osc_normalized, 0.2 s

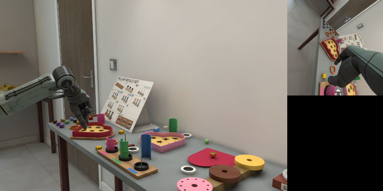R 453 -297 940, 18 -26 -95, 92 39 6, 30, tips 19 22 148, 20 90 150, 8 52 90, -13 49 80. Base. Camera -550 -895 1262, 94 30 -17, 31 -95 -1

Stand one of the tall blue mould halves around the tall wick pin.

[0.100, 0.196, -0.020, 0.033, -0.016, -0.221, 0.47, 0.000, 0.000, 0.000, 0.000, 0.000, 0.000, 0.000, 0.000, 0.000, 0.000, 0.000, 0.000, 0.000, 0.000, 0.000]
